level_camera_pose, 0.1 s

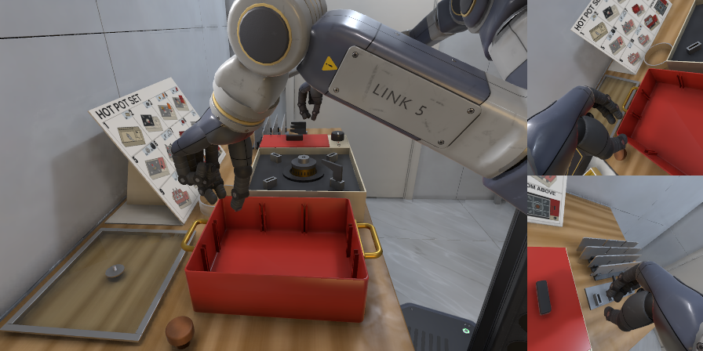R 132 263 969, -1 100 1, -61 -2 79, 14, tips 15 32 124, 24 61 126, 6 61 125, -10 41 66, -22 39 60. L -62 207 371, 0 100 0, 75 0 -66, 24, tips 15 -27 124, 24 -66 125, 7 -66 125, -10 -40 66, -21 -39 60. Base. Camera 399, -2 43 90, 100 5 0
R533566492499600501439498579014t500500500i500500500m500500500r500500500l500500500 L485552343500600500575500434024t500500500i500500500m500500500r500500500l500500500 B500500500

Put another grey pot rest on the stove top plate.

R533566501499600501452499588014 L484552343500600500575500434024i500501500
